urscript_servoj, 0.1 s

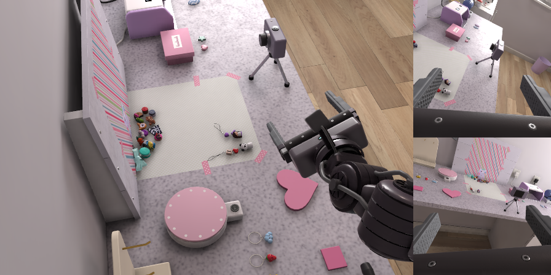R joints -22 18 9 107 -77 12 156, 341 -78 282, 27 95 -14, 88 -19 43, 110. L joints -41 6 54 112 -45 9 -135, 342 501 296, 96 4 -29, 14 -93 33, 101. Torso joints 901. Camera -159 736 871, 64 -9 -76, -19 -98 -4
servoj([-0.3821, 0.3157, 0.1645, 1.8644, -1.3440, 0.2168, 2.7193]) # right
rq_move(0) # right
servoj([-0.7192, 0.1059, 0.9509, 1.9476, -0.7782, 0.1610, -2.3598]) # left
rq_move(21) # left
set_torso([0.901])

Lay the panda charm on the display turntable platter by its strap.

servoj([-0.6628, 0.0794, 0.8886, 2.0014, -0.6714, -0.1050, -2.3536]) # left
rq_move(39) # left
